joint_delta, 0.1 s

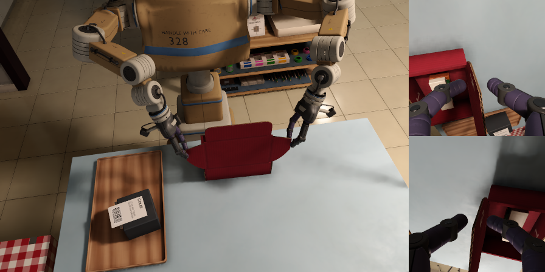R joints 108 12 -106 72 -59 18 -25, 521 -71 190, 20 34 -92, -98 0 -21, 22, tips 0 -19 146, 0 19 147. L joints 111 39 -110 77 -63 24 -49, 520 273 189, 19 -34 -92, 98 0 21, 24, tips 0 21 146, 0 -20 146. Torso joints 491. Base. Camera 1204 0 1054, -65 0 -76, 8 99 -7

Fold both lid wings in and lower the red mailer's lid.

R493483502492503492509482t500510496i500487495 L491491509510506487519488t500494498i500508497 B500500500
